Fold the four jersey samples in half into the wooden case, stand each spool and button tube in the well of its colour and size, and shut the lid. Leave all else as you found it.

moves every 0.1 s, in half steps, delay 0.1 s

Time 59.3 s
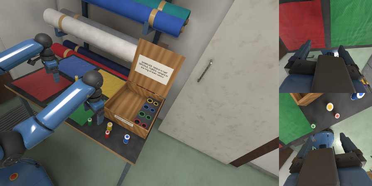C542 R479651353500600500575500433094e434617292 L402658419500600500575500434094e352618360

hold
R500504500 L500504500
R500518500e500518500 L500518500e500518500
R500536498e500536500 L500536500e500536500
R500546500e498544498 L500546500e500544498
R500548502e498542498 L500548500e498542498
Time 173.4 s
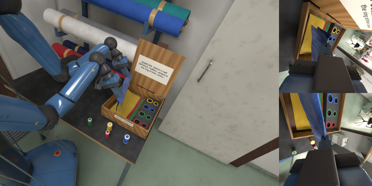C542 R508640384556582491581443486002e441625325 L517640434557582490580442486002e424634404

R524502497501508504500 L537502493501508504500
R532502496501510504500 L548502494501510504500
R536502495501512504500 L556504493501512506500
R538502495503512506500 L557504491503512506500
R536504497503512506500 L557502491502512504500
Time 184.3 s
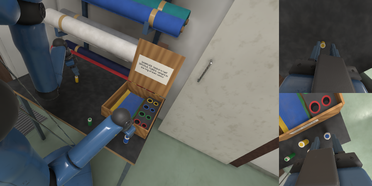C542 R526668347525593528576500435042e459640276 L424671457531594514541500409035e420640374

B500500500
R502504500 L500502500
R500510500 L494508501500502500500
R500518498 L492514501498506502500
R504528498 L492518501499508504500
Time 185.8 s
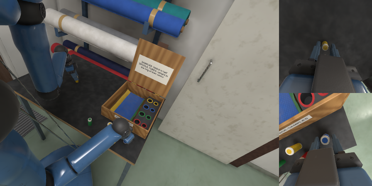C542 R528684346524593529576500435042e457640274 L422684458529595510534500406035e420640374

hold
hold
R498500500500500502496 L500500500500500500496
R498500502
R498500502500500500500
hold
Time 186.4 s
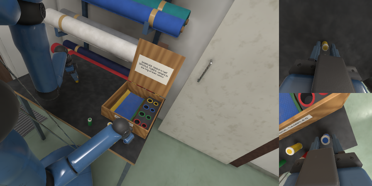C542 R527685347524593529576501435042e457640274 L422684458529595510534500406035e420640374

L500498500500500500496
R500500500500500500496 L500498500500500500496
L500500500500500500496
R500498500500500500496 L500500500500500500496
L500500500500500500496
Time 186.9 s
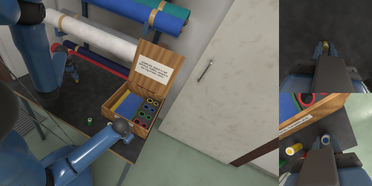C542 R527685347524593529576500435030e457640274 L422684458529595510534500406023e420640374

R500500500500500500496 L500498500500500500496
L500498500500500500496
hold
L500500500
R500500500500500500496
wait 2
R500496500 L500494500
R500490500 L500488500
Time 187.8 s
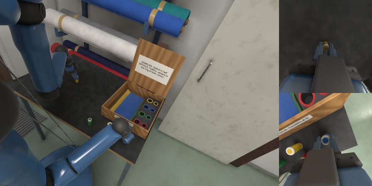C542 R527684347524593529576500435029e457640274 L422684458529595510534500406021e420640374

R500480500 L506480499500502500500
R500472500 L516474498
R500466500500502500500 L533468494500502500500
R502458502 L555468491500504500500
R502454504500504500500 L575470488500506500500
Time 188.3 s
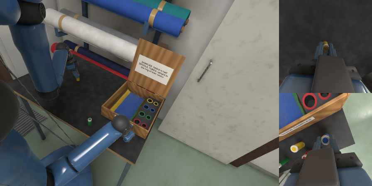C542 R527678347524593528576500435029e457640275 L426678457529595510533500405021e419640374

R503454506500506500500 L589472489500506498500
R503452506500506500500 L597474488500506498500
R503452506500506500500 L599474487500506498500
R503458506500506500500 L599474487500506498500
R502466504500506500500 L599474485500506498500
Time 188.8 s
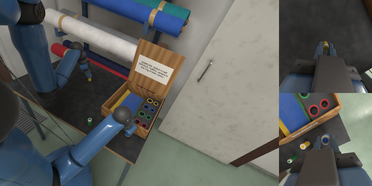C542 R528665348526593527573500431029e461640278 L450671454529595508527500404021e419640374

R502476504 L599474483500506498500
R502484502500502500500 L599474483500506498500
L599474483500506500500
L596474482500508500500
L598476481500508498500
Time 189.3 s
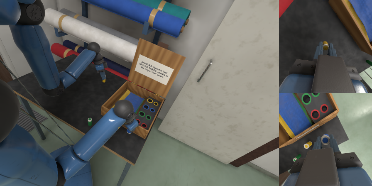C542 R528659349527593526570500429029e463640281 L478664449529595507522500402021e423640382

L598480479500506498500
L598484477500506498500
L600488475500506498500
L599494473
L597498472500504500500
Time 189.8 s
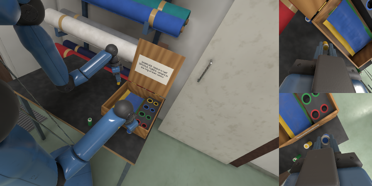C542 R528660349527593526570500429029e463640281 L505659442530595505516500401021e435638391

L597500470
L597500470500502498500
L597502470500504498500
L597502470
L597500470500504500500
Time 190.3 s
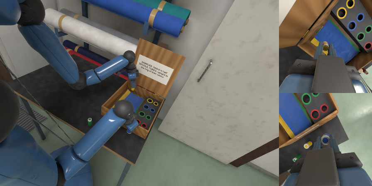C542 R528660349527593526570500429029e463640281 L533659434530595504512500401021e450633394

L597500472
L597500472500502498500
L595500470500504498500
L591502472
L584506475500502498500
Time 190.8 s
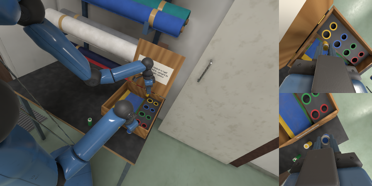C542 R529660349527593526570500429029e463640281 L560660425530595503509500400021e469622395

L568514481
L551522487
L530528496
R498498500 L512530500500502500500
L504528501
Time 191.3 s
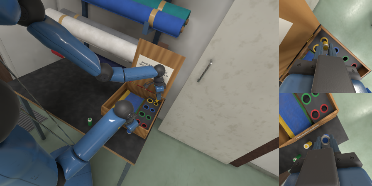C542 R529660349527593526570500429029e463640281 L577665420530595502508500400021e482612395

L500522500
L498516500
R500500500 L498510500
L500504500
hold
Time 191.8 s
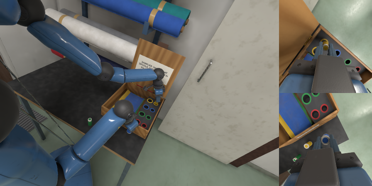C542 R528660349527593526570500429029e463640281 L577670420530595502507500400021e483611396

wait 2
L500500502
hold
L498500502
L499502504
L498506502
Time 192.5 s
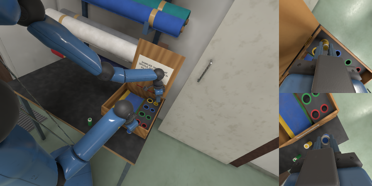C542 R528660349527593526570500429029e463640281 L577671420530595502507500400021e483611396

L500508500
L500508500
L500504500
hold
hold
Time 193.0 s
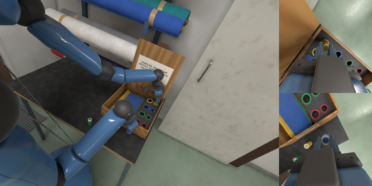C542 R528660349527593526570500429029e463640281 L577673420530595502507500400021e483610396

hold
L500504500
L500508500
L500512500
L500516500
L500516500
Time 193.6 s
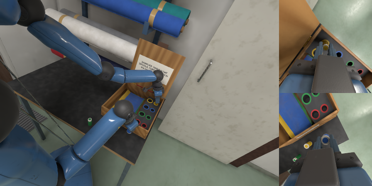C542 R528660349527593526570500429029e463640281 L577675420530595502507500400021e484610396

L498514500
L500508500
L498506500
hold
hold
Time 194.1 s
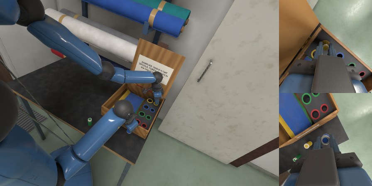C542 R528659349527593527570500429029e463640281 L577677421531595502507500400021e484610396

L498504500
L498502500500500500510
L498500500500500500509
hold
hold
L500500500
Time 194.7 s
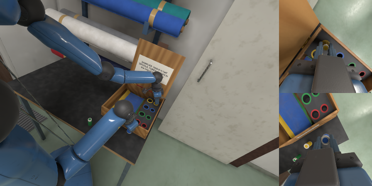C542 R528660349527593526570500429029e463640281 L577677421531595502507500400025e483610396

hold
hold
hold
L500494498
L498486498
L494474501
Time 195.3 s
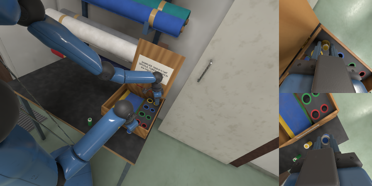C542 R528660349527593526570500429029e463640281 L577677420531595502507500400030e483610396

L488466502
L476456501502500498500
L462452501502502498500
L444456505500504498500
L431462511499506496500
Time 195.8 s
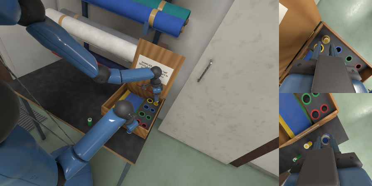C542 R528660349527593526570500429029e463640281 L572667421532595503507501400030e477617395

L419474516499510494500
L414486523499512496500
L411496529499514496500
L407502532499518496500
R503498508500502500500 L406504534499518496500
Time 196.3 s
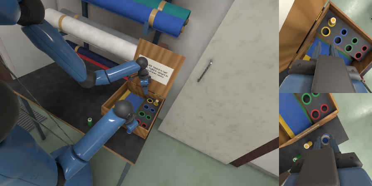C542 R528660349527593527570500429029e463640281 L550660426536593499497500400030e459629395

R508498519500504500500 L406504536499518496500
R514496534500506500500 L408506536499518496500
R522496548500510500500 L410506536499518496500
R528496563500512500500 L414508539499518496500
R533494572500514500500 L419512545499522496500
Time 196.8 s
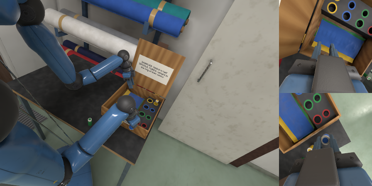C542 R532659356528593525566500425029e468639287 L524661436540591492480500402030e442635394

R536494576500514500500 L428516551498526496500
R536494574500516500500 L436522554498528496500
R536496574502516500500 L445524559499532496500
R536498574502516500500 L451526561500534498500
R536500574500518500500 L462526563498534498500
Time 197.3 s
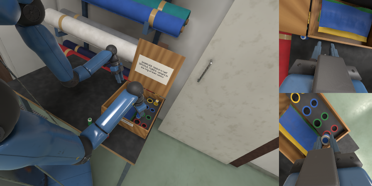C542 R542658376531593520555500416029e479633304 L505667451540589480455500410030e436635400

R538502574500518498500 L476528566498534498500
R538502574502516498500 L495528569500534500500
R535502570502516500500 L511528567502532500500
R532506562502514500500 L523524556502528500500
R529512555500512500500 L534522542500522500500
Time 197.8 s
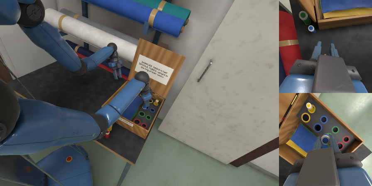C542 R552659397534593515540500408029e489621323 L500674469533588467429500430030e442626419

R521520542500508500500 L543520523500516500500
R514524530502504500500 L543518509502512502500
R508528517 L540514501502508502500
R505528509 L536510497502506500500
R502528504 L526506497
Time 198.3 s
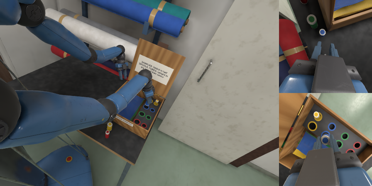C542 R558665408535593513534500406029e494611333 L511680475527588462419499441030e454613431

R502522500 L516504500
R500512500 L506502499500500500500
R500506500
R500502500 L500498500
hold
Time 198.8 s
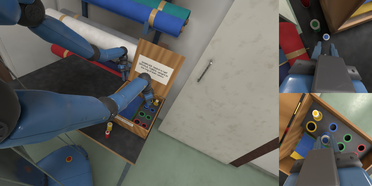C542 R558670408535593513534500406029e495610333 L515681475526589462418500443030e457610433

hold
hold
R498500498 L502502498
R498502498 L503504494
R498504500 L507506489
R498506500 L510510487
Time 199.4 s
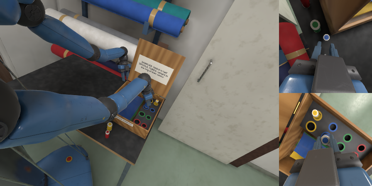C542 R558671408535593513534500406029e495610333 L516682475527589462418500443030e457610433

R498508498 L510508487
R500508498 L511506489
R500506500 L509504489
R500504500 L507502489
L505502489
